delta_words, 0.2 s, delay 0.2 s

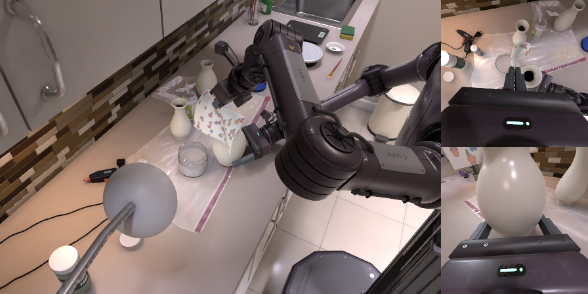R 61 787 760, -90 24 -37, -38 0 93, 93. L 17 556 716, -39 83 40, 72 0 70, 2. Camera 827, 3 71 71, 100 -4 0

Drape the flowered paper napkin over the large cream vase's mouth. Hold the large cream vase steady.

R right 0 tipaway 0 close 8 L right 12 down 4 away 11 close 2
